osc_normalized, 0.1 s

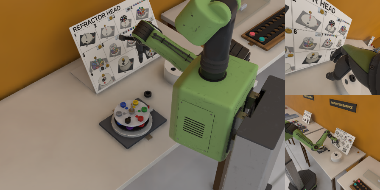R 510 -443 139, 0 0 -100, 41 -91 0, 46, tips 15 16 125, 24 77 125, 7 78 125, -10 40 66. Base. Camera -201 772 1286, 36 -62 -70, -86 -51 1

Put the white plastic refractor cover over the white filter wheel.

[0.000, 0.000, 0.000, 0.000, 0.000, 0.000, 0.04, 0.000, 0.000, 0.000, 0.000, 0.000, 0.000, 0.000, 0.000, 0.000, 0.000, 0.000, 0.000, 0.000, 0.000, -0.084]
